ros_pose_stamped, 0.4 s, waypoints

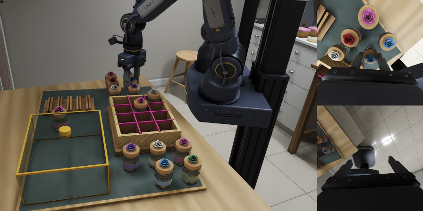R 414 -165 1124, 0 0 -100, 0 -100 0, 110. L 396 174 929, 0 0 -100, -50 -86 0, 44. Base. Camera 266 1158 1384, 2 -87 -48, -100 -6 7
right_pose: {position: {x: 0.4141, y: -0.1649, z: 1.1237}, orientation: {x: -1.000, y: 0.000, z: 0.001, w: 0.000}}
right_gripper: {position: 0.1100}
left_pose: {position: {x: 0.3961, y: 0.1735, z: 0.9290}, orientation: {x: 0.965, y: -0.261, z: -0.001, w: 0.002}}
left_gripper: {position: 0.0443}
base: {forward: 0.0000, left: 0.0000, turn_left: 0.000}

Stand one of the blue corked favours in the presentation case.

right_pose: {position: {x: 0.4143, y: -0.1651, z: 1.1236}, orientation: {x: -1.000, y: 0.000, z: 0.001, w: 0.000}}
left_pose: {position: {x: 0.3967, y: 0.1730, z: 0.9580}, orientation: {x: 0.965, y: -0.261, z: -0.001, w: 0.001}}
left_gripper: {position: 0.0348}
base: {forward: 0.0000, left: -0.0001, turn_left: 0.000}
